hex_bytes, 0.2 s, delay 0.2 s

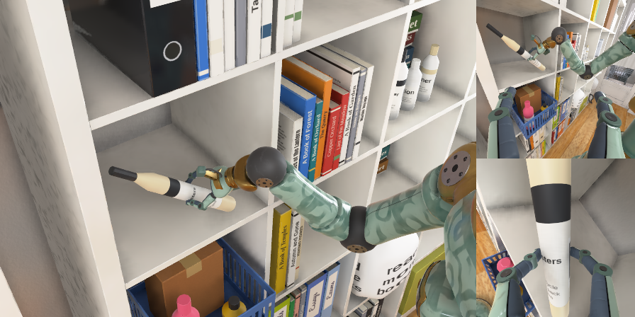R -88 624 695, -78 56 28, -6 -51 86, 27, tips 0 -19 96, 0 19 97. L -13 591 343, 16 7 98, 99 -1 -16, 83, tips 0 50 96, 0 -49 97. Camera 740, 0 62 79, 100 0 0

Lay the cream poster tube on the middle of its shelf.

74C83F8A786B6C06DADC3800800800800800800800800800800800800000800800800800800800
